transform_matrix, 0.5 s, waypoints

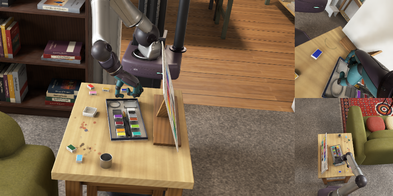R 442 -15 26, 10 2 -100, -28 96 0, 21, tips 17 22 107, 17 72 108, 7 43 74, -10 40 66, -21 39 60. Base. Camera 1713 167 818, -85 -7 -52, -13 99 9
matrix: -0.955 -0.279 0.096 0.442 -0.278 0.960 0.025 -0.015 -0.099 -0.003 -0.995 0.026; gripper: 0.021; thumb: 0.017 0.022 0.107; index: 0.017 0.072 0.108; middle: 0.007 0.043 0.074; ring: -0.010 0.040 0.066; little: -0.021 0.039 0.060
base: 0.000 0.000 0.000

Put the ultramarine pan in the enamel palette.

matrix: -0.965 -0.262 0.003 0.348 -0.262 0.965 0.001 -0.046 -0.004 0.000 -1.000 0.020; thumb: 0.017 0.022 0.106; index: 0.016 0.072 0.108
